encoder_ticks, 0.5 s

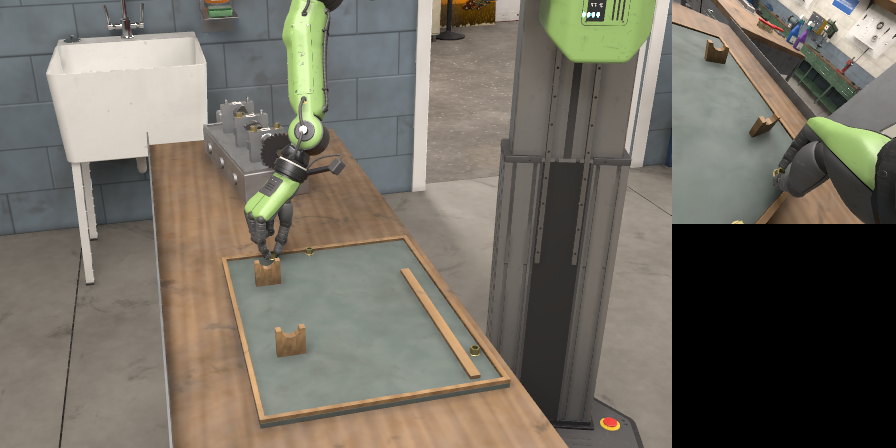R joints -60 85 95 -30 121, 290 -574 893, -2 -1 -100, 74 -67 -1, 1, tips 15 36 124, 16 59 125, 6 44 66, -10 41 58. Torso joints 832. Base. Camera 1565 -298 1562, -90 -11 -43, -12 99 -1
1370,3020,3131,1711,3420,1,15,36,124,16,59,125,6,44,66,-10,41,58,832,0,0,2048

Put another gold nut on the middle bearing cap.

1367,3023,3128,1715,3422,0,16,46,121,18,50,122,6,45,62,-10,42,56,889,0,0,2048
